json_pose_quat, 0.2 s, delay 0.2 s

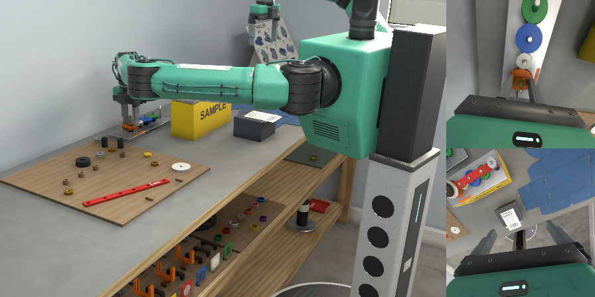R 488 -112 1184, 0 0 -100, 0 -100 0, 110. L 739 282 908, 0 -1 -100, -97 -24 0, 33. Base. Camera -630 1278 1496, 63 -68 -38, -72 -69 3
{"right": {"position": [0.488, -0.112, 1.184], "rotation": [0.000, 1.000, -0.001, -0.001], "gripper": 0.110}, "left": {"position": [0.739, 0.282, 0.908], "rotation": [0.002, 0.788, -0.616, 0.004], "gripper": 0.033}, "base": [0.000, 0.000, 0.000]}

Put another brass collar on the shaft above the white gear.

{"right": {"position": [0.489, -0.112, 1.184]}, "left": {"position": [0.732, 0.293, 0.949], "rotation": [0.003, 0.795, -0.607, 0.004]}}
